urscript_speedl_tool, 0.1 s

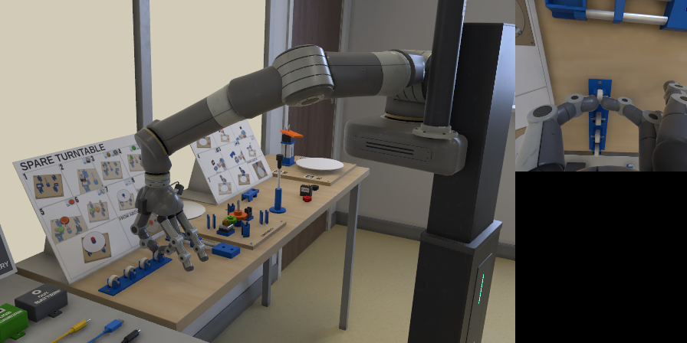R -228 526 1136, 0 100 0, 88 0 -47, 3, tips 0 -16 158, 30 110 168, 0 10 160, -30 109 168. Base. Camera 1356, 1 27 96, 100 -3 0

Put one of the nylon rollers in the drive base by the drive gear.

speedl(in_tool([-0.001, -0.002, -0.012, 0.00, 0.00, 0.00]), a=5)
rq_move(255)
set_thumb([0.000, 0.000, 0.000])
set_index([0.000, -0.038, 0.022])
set_middle([0.000, 0.000, 0.000])
set_ring([0.000, -0.026, 0.016])
set_base([0.000, 0.000, 0.00])
